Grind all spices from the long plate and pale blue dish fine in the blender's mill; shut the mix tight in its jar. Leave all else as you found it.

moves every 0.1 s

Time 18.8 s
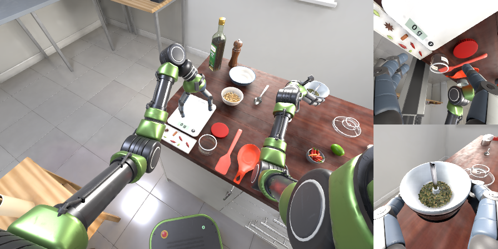C556 R650650399592535520521500402099t500442645i512558647m488558647e570647292 L511642364509591459597500523104t500561645i512440647m488440647e465623305 E491556

R437477522500479500500
R437476522501479500500
R437477522501480500500
R437477522501480500500
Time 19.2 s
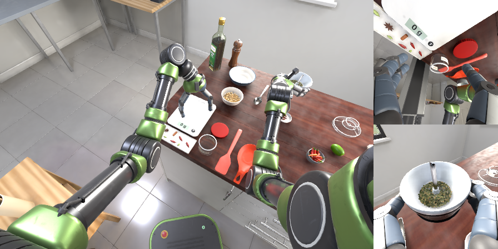C556 R630643407585535540543500410099t500442645i512558647m488558647e565649289 L512642364509591459597500523104t500561645i512440647m488440647e466623305 E491556

R438477523500480500500
R437478523500479500500
R438477523500479500500
R438477522500479500500
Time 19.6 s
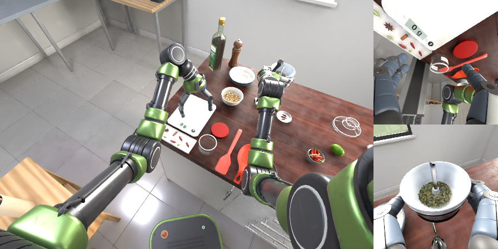C556 R610636415573535558562500422099t500442645i512558647m488558647e562649290 L512642364509591459597500523104t500561645i512440647m488440647e466623305 E491556

R438477522501479500500
R437478521501479500500
R437480520501479500500
R437483517500479500500
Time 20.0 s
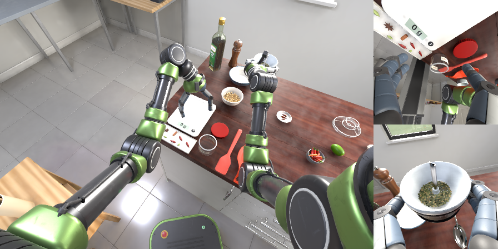C556 R592630422560534572577500436099t500442645i512558647m488558647e560647293 L512642364509591459597500523104t500561645i512440647m488440647e466623305 E491556

R437486515500478500500
R437488512500478500500
R436491510500478500500
R436495507500478500500
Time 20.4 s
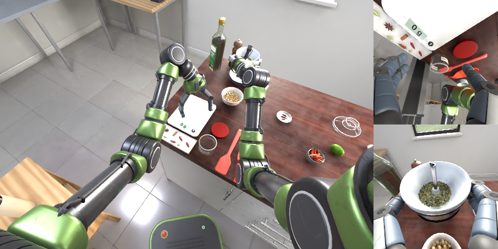C556 R569626428539535585591500459099t500442645i512558647m488558647e557646296 L512642364509591459597500523104t500561645i512440647m488440647e466623305 E491556

R435497504500477500500 L495499499500499500500
R435500501500477500500 L478499505503494502500
R435503499501476500500 L459500512505489503500
R434506496501476500500 L443501517507485505500
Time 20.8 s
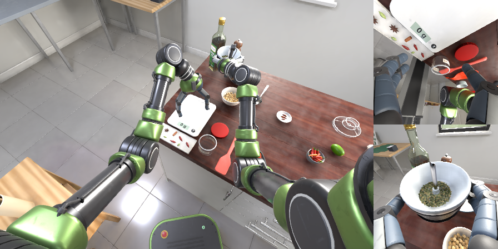C556 R548626430516535592599500483099t500442645i512558647m488558647e554645297 L507642365510592462596501528104t500561645i512440647m488440647e463624305 E491556

R434509494500476500500 L436502519508483505500
R433512491500476500500 L434501519508483506500
R434513490500476500500 L435501519508482506500
R434515488500476501500 L435501520508482506500
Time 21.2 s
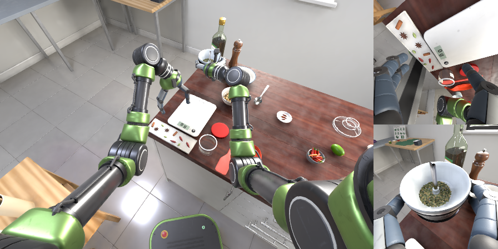C556 R526630428491535593600500509099t500442645i512558647m488558647e552645298 L486643372511595471589504546104t500561645i512440647m488440647e454628303 E491556

R434515488500476500500 L435501520508482506500
R434516488500475500500 L435502520508483506500
R434516489500475500500 L435502520508483507500
R434515489500475500500 L435502520509483507500
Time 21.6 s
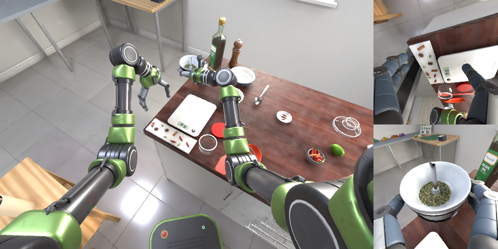C556 R504636425466535588593500536099t500442645i512558647m488558647e549644300 L465644380509598482578504563104t500561645i512440647m488440647e446630302 E491556

R434515489500476501500 L435501520509482507500
R434515489500476501500 L435501520509482506500
R434515489500476500500 L435501520508482506500
R434515489500476500500 L436502520508483506500
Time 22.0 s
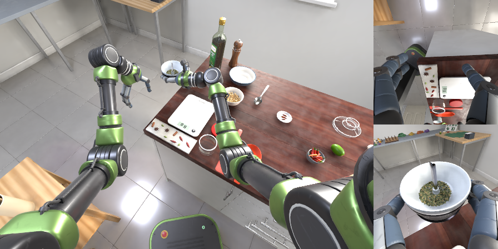C556 R482641421444534575580500560099t500442645i512558647m488558647e544639306 L445644387505600493563502577104t500561645i512440647m488440647e438630302 E491556

R437514490500477500500 L439501519508484506500
R455510492500483500500 L456501513506488505500
R476504495
R492501496500496500500 L492499501
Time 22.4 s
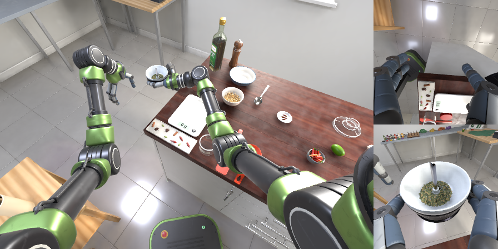C556 R467645420431534563567500574099t500442645i512558647m488558647e538632313 L429645394501600500553500585104t500561645i512440647m488440647e433629303 E491556

hold
hold
hold
hold
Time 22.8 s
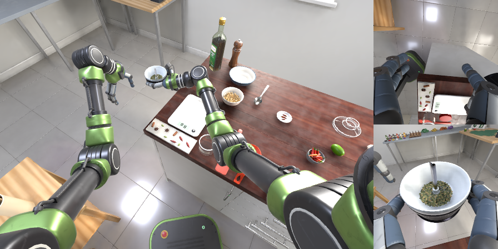C556 R465645418429534561565500576099t500442645i512558647m488558647e538632313 L428645392500600500551500586104t500561645i512440647m488440647e433629301 E491556

hold
R502499500 L502499499
hold
R502499499
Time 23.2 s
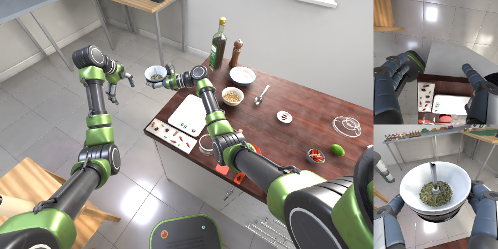C556 R466645420430535563567500575099t500442645i512558647m488558647e538632314 L429644394500600500552500585104t500561645i512440647m488440647e433629303 E491556

hold
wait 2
Lt500502500i500498500m500498500
Lt500507501i500493501m500493501
Lt500509501i500490500m500490500
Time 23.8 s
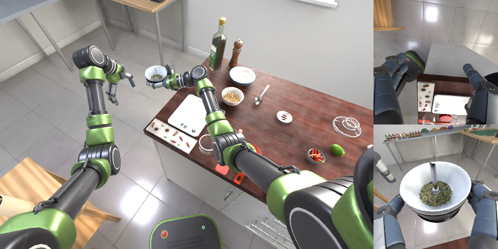C556 R465646419429535561566500576099t500442645i512558647m488558647e538632314 L428645392500600500551500586113t500566646i512435647m488435647e433629301 E491556

Lt500510500i500491500m500491500
Lt500508500i500493500m500493500
Li500496500m500496500
Lt500502500
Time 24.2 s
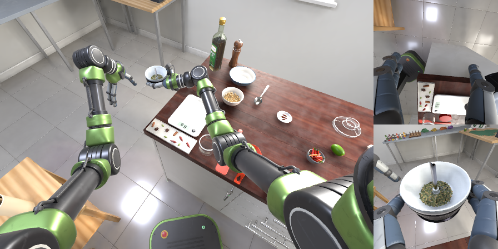C556 R465646419429535561566500576099t500442645i512558647m488558647e538632314 L428645392500600500551500586126t500575646i512426647m488426647e433629301 E491556

hold
Lt500496500i500504500m500504500
Lt500488500i500512500m500512500
L500497499
Lt500490499i500511499m500511499
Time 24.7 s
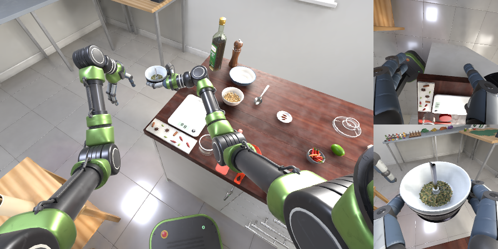C556 R465646419429535561566500576099t500442645i512558647m488558647e538632314 L428645392500600500551500586110t500564646i512438647m488438647e433629301 E491556

Lt500490499i500510499m500510499
Lt500490500i500511500m500511500
Lt500489500i500512500m500512500
Lt500488500i500513498m500513498
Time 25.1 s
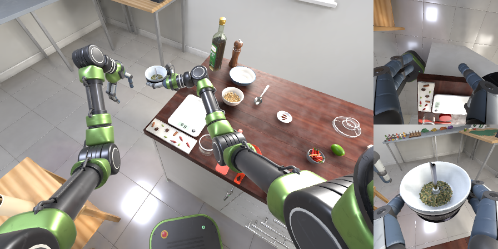C556 R465646419429535561566500576099t500442645i512558647m488558647e538632314 L428645392500600500551500586085t500552646i512450647m488450647e433629302 E491556

Lt500489497i500512494m500512494
Lt500489492i500513488m500513488
Lt500488485i500512486m500512486 B492499495
Lt500488487i500511490m500511490 B478498485
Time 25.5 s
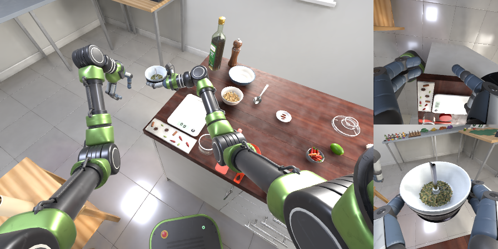C556 R468646419430535563567500574099t500442645i512558647m488558647e538632313 L430645394500600500553500585053t500537636i512468634m488468634e433628302 E491556

Lt500489491i500509495m500509495 B463498474
Lt500494496i500503498m500503498 B451497466
Li500504499m500504499 B443497461
Lt500499499i500501499m500501499 B439496458
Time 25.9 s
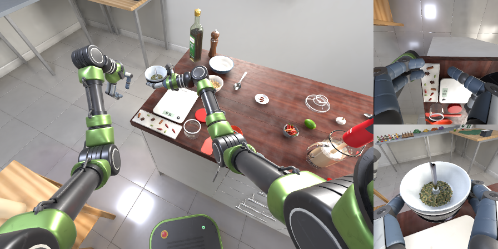C556 R470639414430534563567500574099t500442645i512558647m488558647e538627311 L432638388500600500552500585039t500529629i512473630m488473630e433624300 E491556

Lt500497498i500503499m500503499 B441497459
L499502502t500497500i500501500m500501500 B447497463
Lt500498500i500502500m500502500 B457498470
Lt500495499i500504499m500504499 B470498478
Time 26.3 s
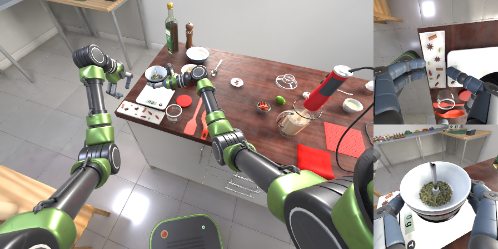C556 R467644419430534562566500575099t500442645i512558647m488558647e538631315 L430643394500600500552500586035t500527629i512475630m488475630e433628304 E491556

Lt500500501i500500501m500500501 B485499489
Lt500500501
Li500498501m500498501
hold
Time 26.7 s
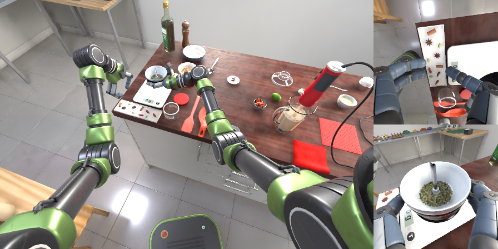C556 R466646419430535562566500575099t500442645i512558647m488558647e538631313 L429645393500600500551500586033t500526630i512475631m488475631e433628302 E491556

hold
hold
hold
hold
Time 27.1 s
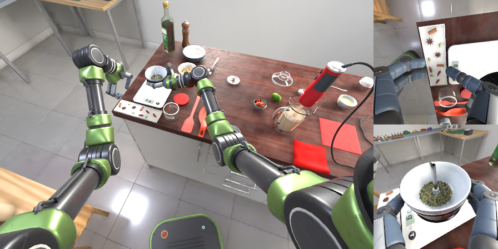C556 R466645418430534562566500575099t500442645i512558647m488558647e538632312 L429644392500600500551500586034t500526630i512475631m488475631e433629301 E491556

hold
hold
hold
hold
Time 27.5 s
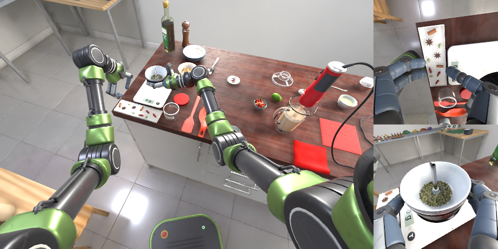C556 R466645418430535562566500575099t500442645i512558647m488558647e539632312 L429644392500600500551500586034t500526630i512475631m488475631e434629301 E491556

hold
hold
R500512498
R500525498 L502500499
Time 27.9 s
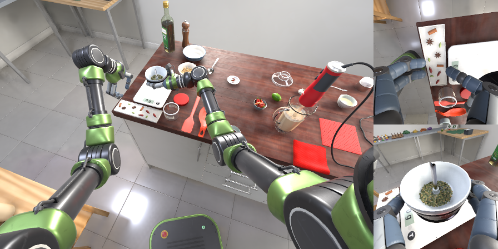C556 R466647418430534562566500575099t500442645i512558647m488558647e538632312 L429644392500600500551500586034t500526630i512475631m488475631e433629301 E491556

R500536496 L508502499
R500537496 L515505498
R501527496 L514505498
R501514497
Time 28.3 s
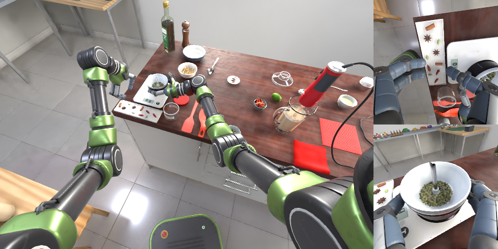C556 R466658417429534562566500575099t500442645i512558647m488558647e539632312 L433646392500600500551500586034t500526630i512475631m488475631e435630300 E491556

hold
R500500498500500499500
hold
hold
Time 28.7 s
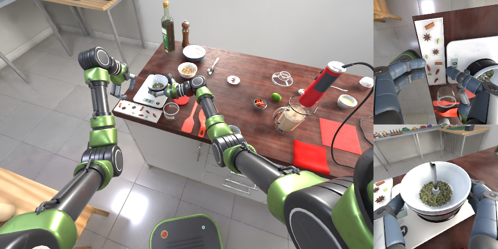C556 R466659417430535562566500575099t500442645i512558647m488558647e538632312 L433646392500600500551500586034t500526630i512475631m488475631e435630300 E491556

hold
L501512498500507500500t500495500i500505500m500505500
L501525498500513500500
L501536497500518500500t500495500i500505500m500505500
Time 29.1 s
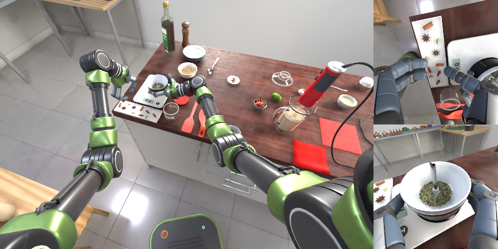C556 R466659417430535562566499575099t500442645i512558647m488558647e538632312 L433649392500600500556500583028t500523630i512478631m488478631e435630300 E491556

L501539497500519499500t500498499i500502499m500502499
L501540497500519499500t500495497i500504498m500504498
L500539497500516499500t500498499i500501499m500501499
L500536498500511500500t500496498i500503499m500503499
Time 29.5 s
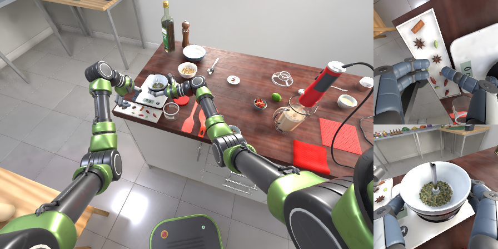C556 R466659417430535562566499575099t500442645i512558647m488558647e538632312 L433664391500600499573500568020t500518628i512482629m488482629e434632297 E491556

L500531498t500495498i500504499m500504499
L501521498t500501501i500500501m500500501
L501510499501501500500t500503502
L501503499
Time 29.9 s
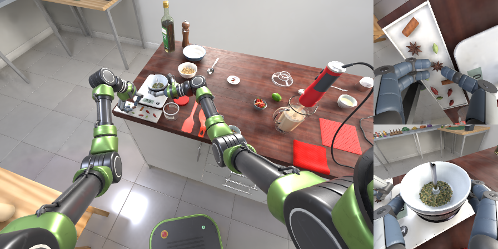C556 R466659417430535562566499575099t500442645i512558647m488558647e538632312 L433670391500600500576500565019t500518628i512483630m488483630e434634296 E491556

hold
Lt500501501
hold
L500499499
L500500499
L500501499
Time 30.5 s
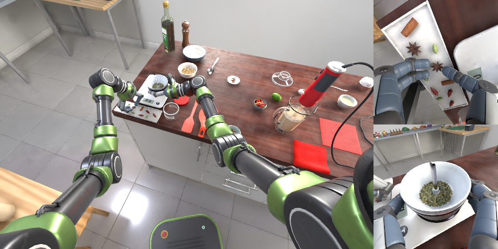C556 R466659417430535562566499575099t500442645i512558647m488558647e538632312 L433671391500600500576500565021t500520630i512482630m488482630e434634296 E491556

L500502499
L500502499
L500503498
L500503498
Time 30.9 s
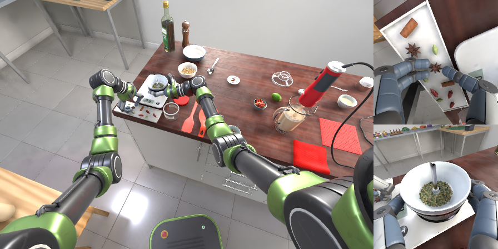C556 R466659417430535562566499575099t500442645i512558647m488558647e538632312 L433672391500600500576500565021t500520630i512482630m488482630e434634296 E491556

hold
L500499499
hold
hold
hold
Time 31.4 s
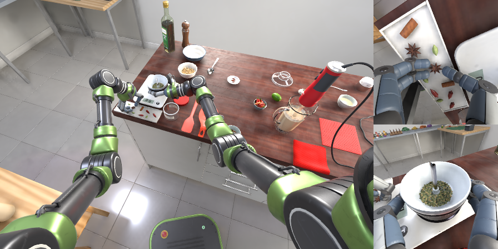C556 R466659417430535562566500575099t500442645i512558647m488558647e538632312 L433672391500600500576500565021t500520629i512482630m488482630e434634296 E491556

L501499498
hold
hold
hold
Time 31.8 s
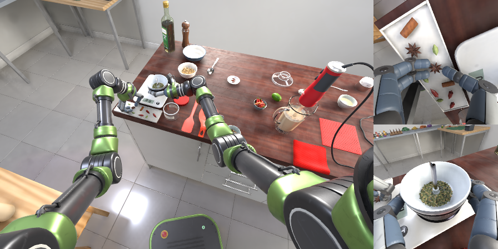C556 R466659417430535562566499575099t500442645i512558647m488558647e538632312 L433672391500600500576500565021t500520629i512482630m488482630e434634296 E491556

Lt500498500i500501500m500501500
Lt500495500i500505500m500505500
L500500499
L500501499t500495500i500505500m500505500
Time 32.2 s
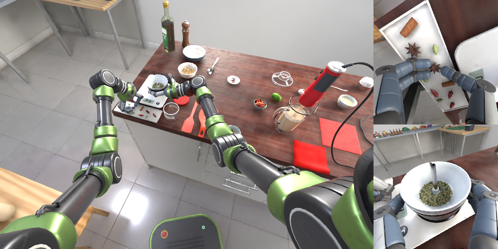C556 R466659417430535562566499575099t500442645i512558647m488558647e538632312 L433672391500600500576500565015t500517630i512484631m488485631e434634296 E491556

Lt500499500i500500499m500500499
Lt500497498i500502499m500502499
Lt500495497i500503498m500503498
Lt500495497i500504498m500504498
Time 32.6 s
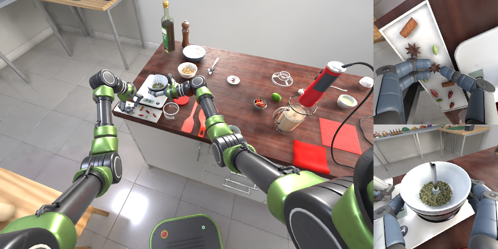C556 R466659417430535562566500575099t500442645i512558647m488558647e538632312 L433672391500600500576500565014t500516629i512484631m488484631e434634296 E491556

Lt500495497i500505498m500505498
hold
hold
L504488504
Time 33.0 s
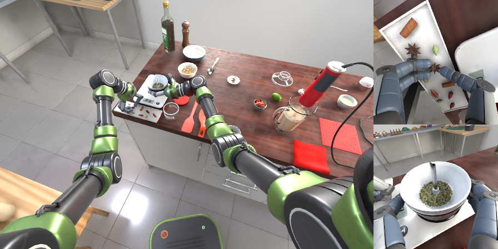C556 R466659417430535562566499575099t500442645i512558647m488558647e538632312 L433672391500600500576500565014t500515628i512484631m488485630e434634296 E491556

L508475510
L516460522500499501500
L522452530
L527449536
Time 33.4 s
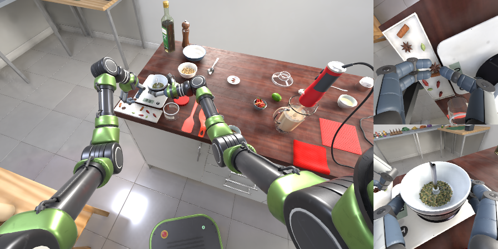C556 R466659417430535562566499575099t500442645i512558647m488558647e539632312 L438660398500600500575500566014t500515628i512485631m488485631e436628302 E491556

L529451539
L531461538
L534473537
L537488536
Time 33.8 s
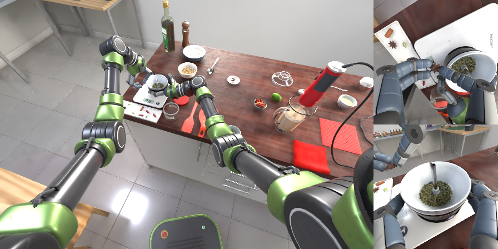C556 R466659417430535562566499575099t500442645i512558647m488558647e538632311 L448649411500600499575501566014t500515628i512485631m488485631e440614314 E491556

L537498533
L528502523t500496499i500505497
hold
hold
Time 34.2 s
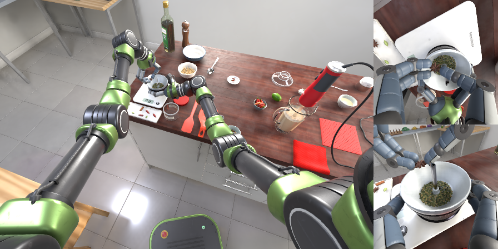C556 R466659417430535562566500575099t500442645i512558647m488558647e538632311 L457649418499600499575501566014t500515629i512485631m488485631e444602320 E491556

hold
hold
hold
hold
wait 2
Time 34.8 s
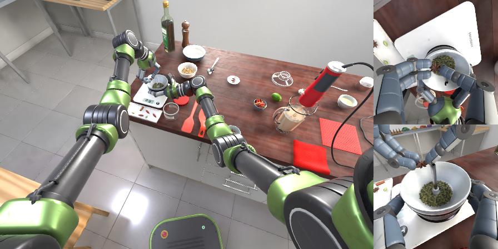C556 R466659417430535562566500575099t500442645i512558647m488558647e538632311 L457649419500600500575500566014t500515629i512485631m488485631e444602320 E491556

L500498497
hold
hold
hold
Lt500497499i500504498m500504498
